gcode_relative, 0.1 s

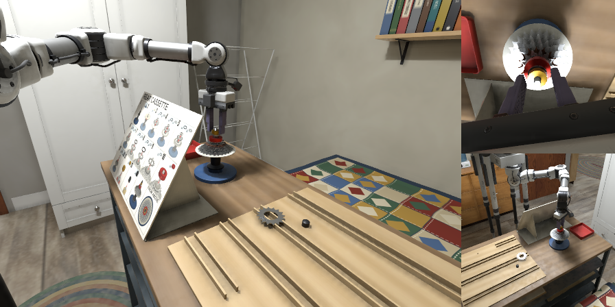R 747 61 165, 0 0 -100, 29 -96 0, 38. Base. Camera 344 -548 377, 56 74 -38, 80 -60 3

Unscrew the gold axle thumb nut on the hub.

G4 P0
